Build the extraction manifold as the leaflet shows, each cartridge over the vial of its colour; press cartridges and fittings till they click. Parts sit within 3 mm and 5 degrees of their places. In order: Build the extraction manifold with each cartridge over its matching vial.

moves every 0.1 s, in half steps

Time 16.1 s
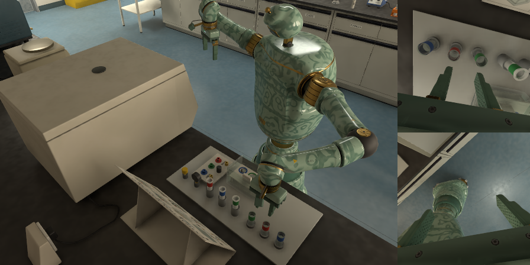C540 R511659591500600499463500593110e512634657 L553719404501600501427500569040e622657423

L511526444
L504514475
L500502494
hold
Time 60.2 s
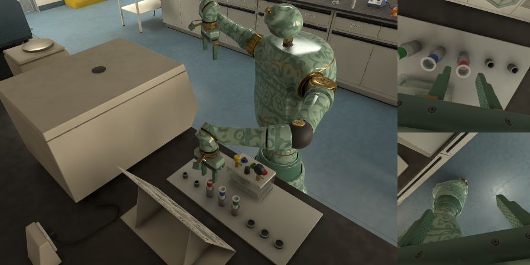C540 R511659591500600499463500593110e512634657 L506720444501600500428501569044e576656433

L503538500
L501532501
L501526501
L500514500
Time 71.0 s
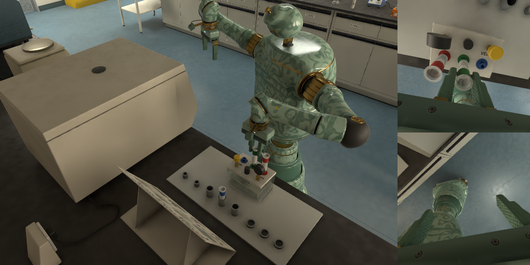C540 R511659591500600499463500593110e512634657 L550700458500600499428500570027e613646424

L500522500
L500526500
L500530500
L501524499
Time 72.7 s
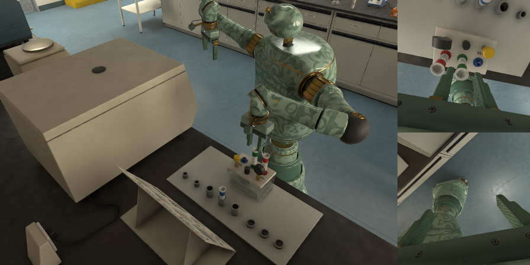C540 R511659591500600499463500593110e512634657 L547690456500600500428500569035e612642424

L433476448
L428512446
L434544449
L441566454
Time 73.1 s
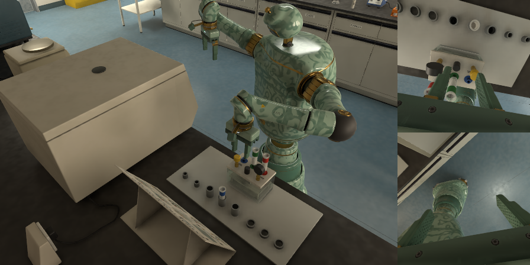C540 R511659591500600499463500593110e512634657 L533691445501600500428500569044e602642426

L448578458
L452584463
L455584466
L461574470e463528507
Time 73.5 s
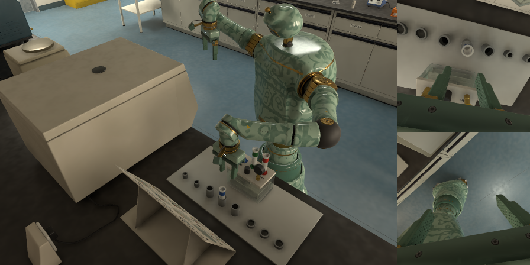C540 R511659591500600499463500593110e512634657 L522709437501600500428501569044e593650426

L470560476
L484536485499498501500
hold
hold
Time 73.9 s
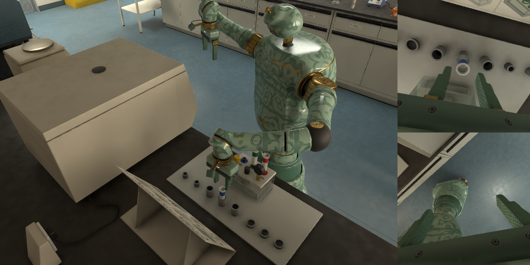C540 R511659591500600499463500593110e512634657 L517717433501600500427501568044e589653428

hold
L503516500500502500500
L503532500
L503538500
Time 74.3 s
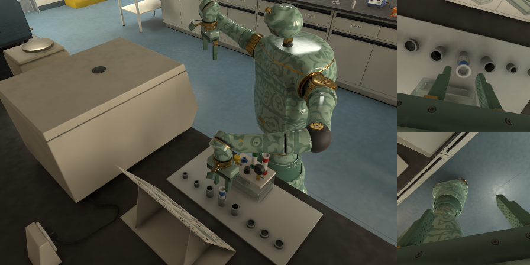C540 R511659591500600499463500593110e512634657 L518720433501600500428501569044e589655427

L503536500
L503534500
L501528499
L500514500
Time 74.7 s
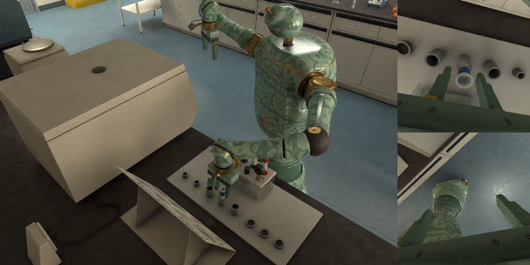C540 R511659591500600499463500593110e512634657 L518728433501600500428501569044e588658427

hold
L501500501
L501500501500500503468
hold
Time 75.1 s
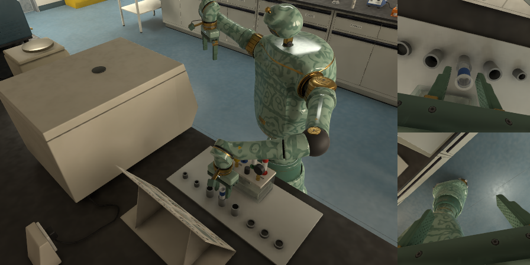C540 R511659591500600499463500593110e512634657 L518728433500600500428500569041e589658427

L500500500500500500500
hold
hold
hold
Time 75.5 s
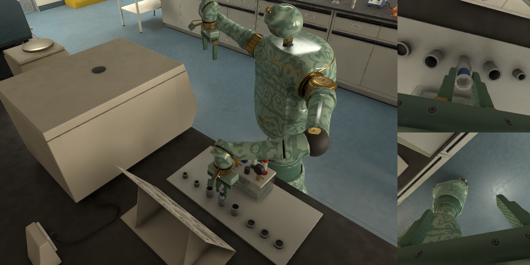C540 R511659591500600499463500593110e512634657 L518728433500600499428500569027e588658427

L503476500
L503452500
L501440501
L503434506
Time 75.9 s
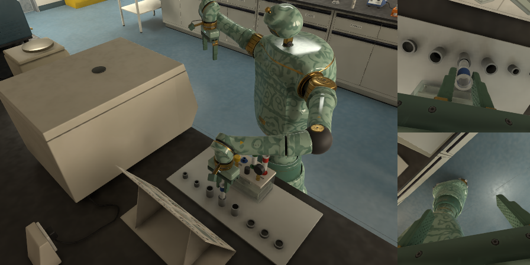C540 R511659591500600499463500593110e512634657 L518722433500600500428500569027e590655427

L512428519
L526422533
L534420542
L536418548
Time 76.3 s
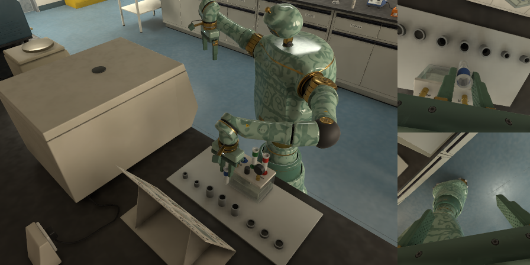C540 R511659591500600499463500593110e512634657 L522704439499600499428500569027e594648426

L538422552
L542428557500502497500
L549440564
L554456570
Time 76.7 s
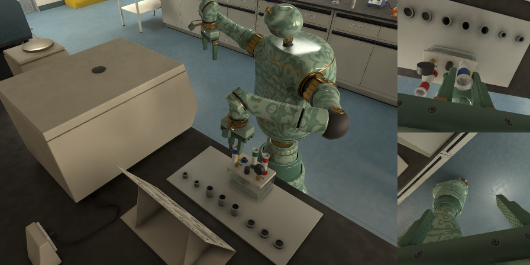C540 R511659591500600500463500593110e512634657 L530689450499600499428500570027e599639427

L554488573
L551522570
L536548548
L519558523
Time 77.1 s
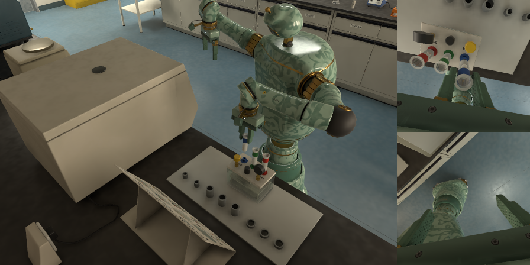C540 R511659592500600499463500593110e512634657 L541691465500600499428501570027e602639427

L508540509
hold
hold
hold
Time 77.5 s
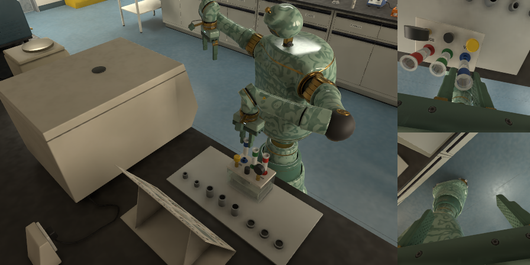C540 R511659591500600499463500593110e512634657 L542696466500600500428500570027e602641426

L496508501
L494516503
L497518503
L499518501
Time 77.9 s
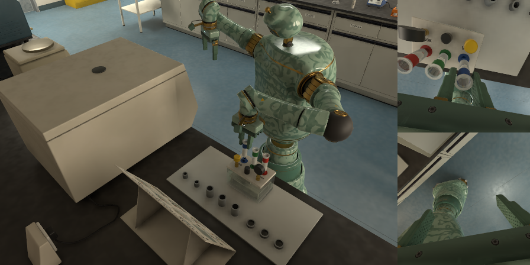C540 R511659591500600499463500593110e512634657 L541699467500600500428501570027e601642426

L500520500
L503522500
L501526499
L500530500
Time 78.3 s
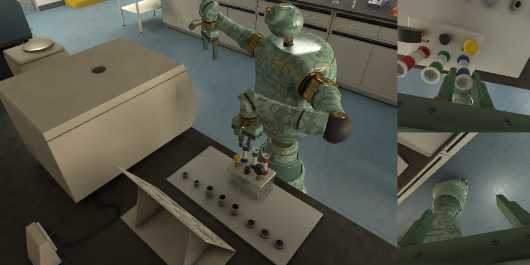C540 R511659592500600499463500593110e512634657 L541702467499600499428500570027e600644426

hold
L501524499
hold
hold
L501512499500500497500
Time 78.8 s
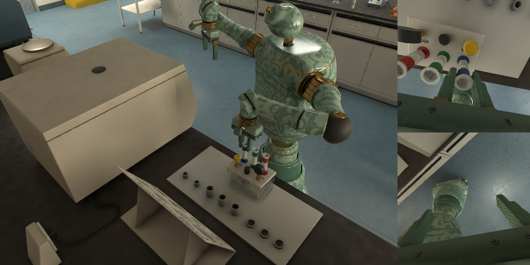C540 R511659592500600499463500593110e512634657 L541702467499600499428500570027e600644426

L501502499500500497510
L501500499500500497508
L501498501500500500500
hold
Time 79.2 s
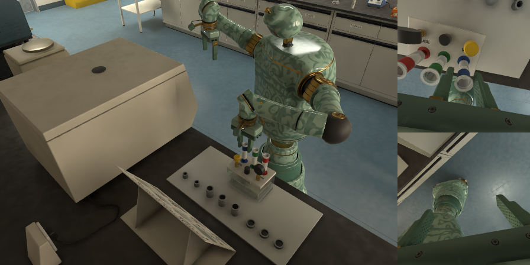C540 R511659591500600500463500593110e512634657 L541702467501600499428501570035e600644426

L501494501
L500478500
L501458499
L506442500
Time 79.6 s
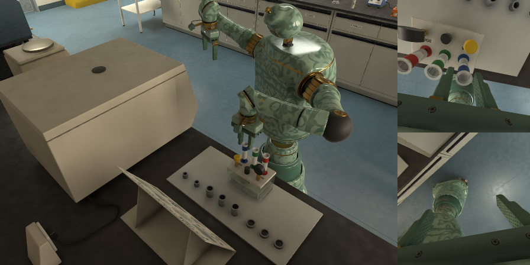C540 R511659591500600499463500593110e512634657 L541698467500600499428501570035e601641426

L511434503500500500540
L522426506500500500540
L535424508500500500540
L544440509
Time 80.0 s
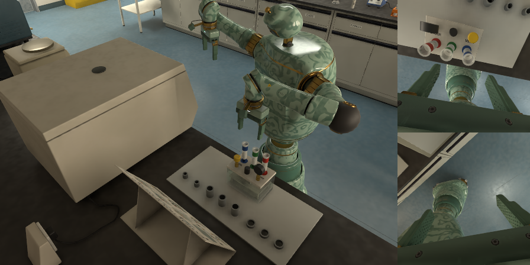C540 R511659591500600499463500593110e512634657 L546681468500600499428500570080e605634427

L544460509
L528480507
hold
hold
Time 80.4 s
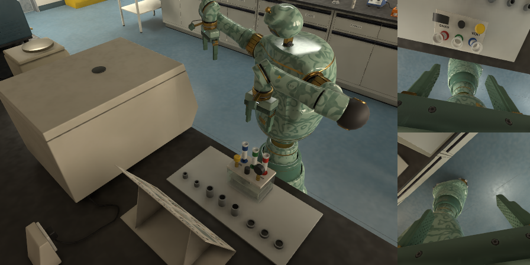C540 R511659591500600499463500593110e512634657 L552676469500600500428500570080e610632428

hold
hold
hold
hold
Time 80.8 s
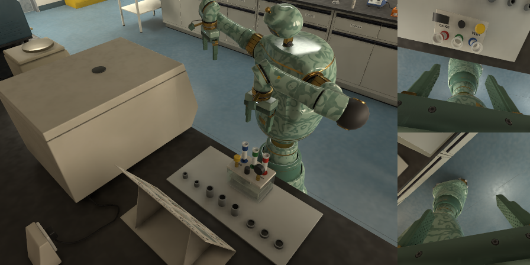C540 R511659591500600499463500593110e512634657 L552676469500600500428500570080e610632428

hold
hold
hold
hold
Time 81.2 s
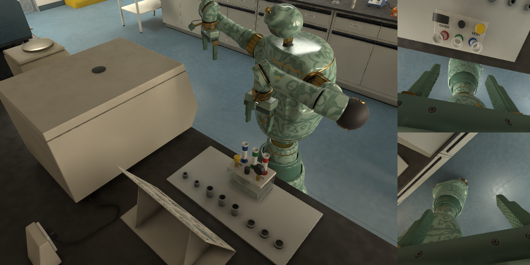C540 R511659591500600499463500593110e512634657 L552676469500600500428500570080e610632428

done
